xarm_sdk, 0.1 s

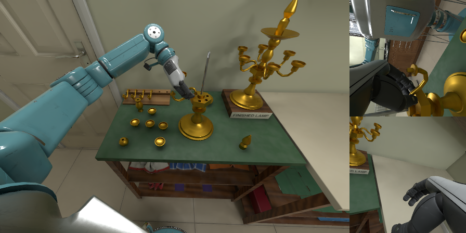R 454 -332 295, 5 12 -99, 91 -41 0, 52, tips 15 13 124, 24 80 125, 6 80 125. L 553 155 198, 31 -53 -79, 82 57 -6, 3, tips 16 -38 124, 24 -55 126, 7 -56 125. Base. Camera 171 34 489, 63 30 -72, 43 -90 0
right.set_servo_cartesian([454.5, -331.9, 294.5, -179.9, -7.6, 65.8])
right.set_gripper_position(464)
right.move_thumb(15.3, 12.9, 124.4)
right.move_index(24.1, 80.5, 125.3)
right.move_middle(5.9, 80.0, 125.2)
left.set_servo_cartesian([553.2, 154.5, 197.9, -175.5, 37.6, 127.6])
left.set_gripper_position(23)
left.move_thumb(15.5, -37.9, 124.5)
left.move_index(23.9, -54.8, 125.6)
left.move_middle(6.5, -56.1, 125.3)
base.move(0.0, 0.0, 0.0)

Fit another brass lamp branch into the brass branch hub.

right.set_servo_cartesian([454.5, -331.8, 294.6, -179.9, -7.6, 65.8])
right.set_gripper_position(463)
right.move_thumb(15.4, 12.8, 124.4)
right.move_index(24.1, 80.6, 125.3)
right.move_middle(5.9, 79.6, 125.1)
left.set_servo_cartesian([554.0, 154.9, 197.9, -175.5, 37.6, 127.1])
left.set_gripper_position(0)
left.move_thumb(15.5, -43.9, 122.5)
left.move_index(22.9, -50.8, 124.6)
left.move_middle(6.5, -53.1, 124.3)
base.move(0.1, 0.0, 0.0)
